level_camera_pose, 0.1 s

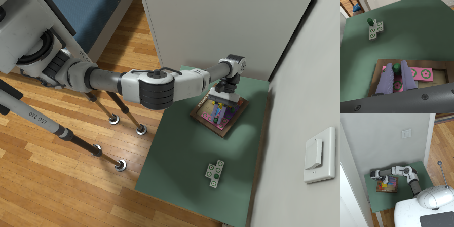R 85 747 316, -33 61 -72, -91 0 41, 16. Camera 1577, -12 90 43, 99 13 0
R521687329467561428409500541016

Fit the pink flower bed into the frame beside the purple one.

R521688329467561428409500542000
